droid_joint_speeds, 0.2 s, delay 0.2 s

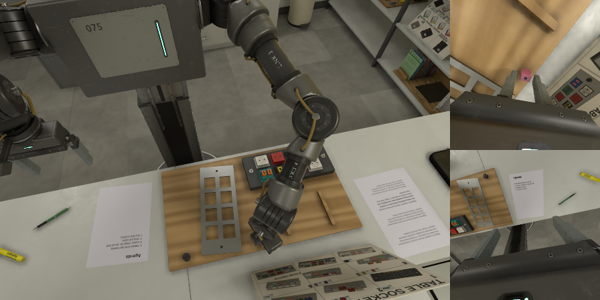R joints 123 33 -102 140 -72 22 -162, 367 -202 428, 0 0 -100, 0 -100 0, 110. L joints 71 25 -111 68 -57 -6 65, 547 257 44, 0 0 -100, 94 34 0, 34. Torso joints 849. Base. Camera 745 130 935, -54 7 -84, 20 98 -4

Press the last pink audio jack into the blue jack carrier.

[0.00, 0.00, 0.00, 0.00, 0.00, 0.00, 0.00, 0.00, 0.00, -0.01, 0.00, -0.03, 0.00, 0.02, -0.02, 0.89, 0.000, 0.000, 0.000, 0.00]
